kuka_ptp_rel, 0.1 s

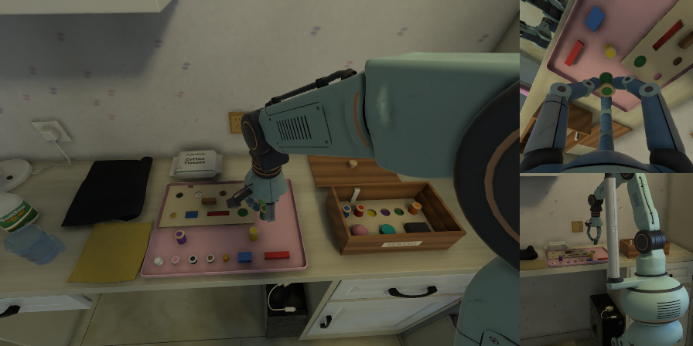R joints -24 10 106 -7 51 18, 407 176 130, 6 1 -100, 98 18 6, 21, tips 0 -18 146, 16 9 146, -16 9 146. Torso joints 208. Base. Head -3 46. Camera 57 206 617, 70 -3 -72, -5 -100 0

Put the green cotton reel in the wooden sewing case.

PTP_REL {A1 3.21, A2 -1.06, A3 0.83, A4 0.93, A5 -0.06, A6 -3.71}
GRIP(6.1)
